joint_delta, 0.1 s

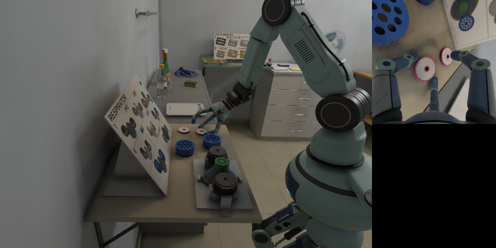R joints 40 31 128 103 48 -99, 431 -168 29, 68 31 -67, 66 -65 37, 74, tips 0 -43 146, 40 23 147, -39 24 147. Torso joints 265. Base. Camera 322 716 499, 18 -87 -46, -98 -21 3

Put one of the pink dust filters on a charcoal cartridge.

R498504500509500490491t500504500i496498500m504496500 B500500500
